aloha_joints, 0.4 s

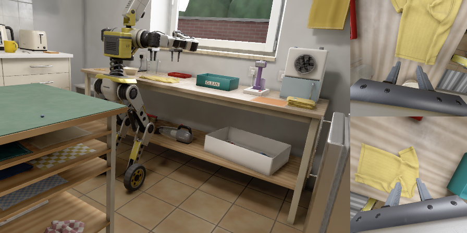R joints 86 32 -74 94 82 -96 27, 495 -115 961, 14 7 -99, 54 -84 2, 40. L joints 89 28 -81 85 88 -98 -32, 493 116 941, 0 0 -100, -100 -1 0, 41. Torso joints 358. Base. Camera -1413 -1326 1121, 82 50 -28, 54 -84 8
[1.545, 0.491, -1.409, 1.492, 1.539, -1.715, -0.561, 0.37, 1.500, 0.561, -1.292, 1.637, 1.436, -1.682, 0.472, 0.36, 0.358, 0.000, 0.000, 0.000]

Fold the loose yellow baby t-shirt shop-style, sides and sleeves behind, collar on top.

[1.538, 0.486, -1.412, 1.473, 1.531, -1.707, -0.576, 0.35, 1.498, 0.535, -1.305, 1.596, 1.430, -1.677, 0.322, 0.36, 0.358, 0.000, 0.000, 0.000]
